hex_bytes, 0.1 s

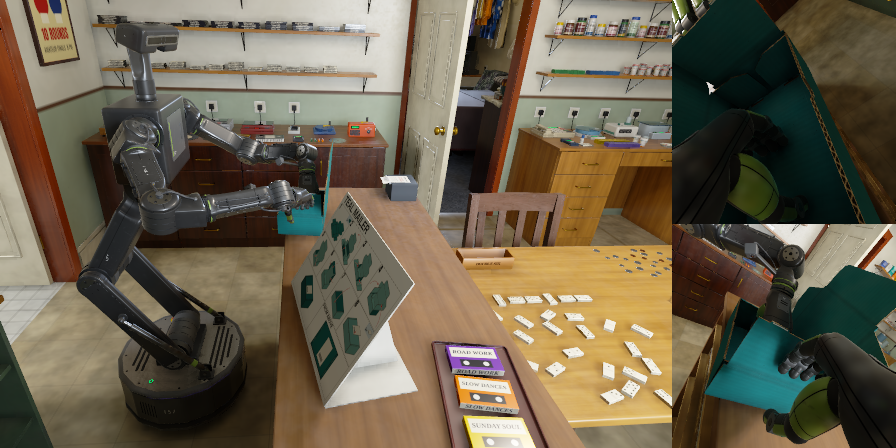R -113 556 1185, 4 92 40, 29 -39 87, 46, tips 16 20 124, 21 79 125, 4 83 125, -12 87 121, -28 88 109. L -98 641 1385, 1 100 0, -10 0 99, 62, tips 15 -10 124, 21 -86 125, 4 -87 125, -13 -88 122, -27 -89 109. Base. Camera 1538, 1 44 90, 100 -3 0

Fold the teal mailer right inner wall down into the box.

7EB8558307B8809733595800800800800800800800800800800800800800800800800800800800800800527800800800800800800800800800800800800800800800800800800
